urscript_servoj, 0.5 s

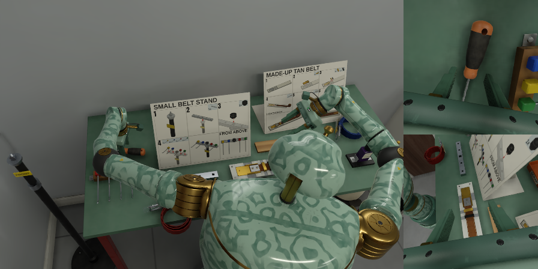R joints 87 27 -76 73 -87 96 -99, 509 -43 241, -27 65 -71, 92 39 0, 65. L joints 52 76 -63 64 -118 86 -122, 395 631 38, -1 0 -100, -99 -12 1, 52. Torso joints 377. Base. Camera -340 147 1188, 61 11 -79, 21 -98 3
servoj([1.5121, 0.4747, -1.3346, 1.2783, -1.5267, 1.6709, -1.7223]) # right
rq_move(104) # right
servoj([0.9086, 1.3201, -1.1001, 1.1196, -2.0514, 1.5008, -2.1255]) # left
rq_move(135) # left
set_torso([0.377])
set_base([0.000, 0.000, 0.0000])

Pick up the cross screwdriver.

servoj([1.5136, 0.4731, -1.3349, 1.2753, -1.5266, 1.6725, -1.7237]) # right
servoj([0.8878, 1.2994, -1.1012, 1.0928, -2.0392, 1.4676, -2.1230]) # left
set_base([0.000, 0.000, 0.0001])
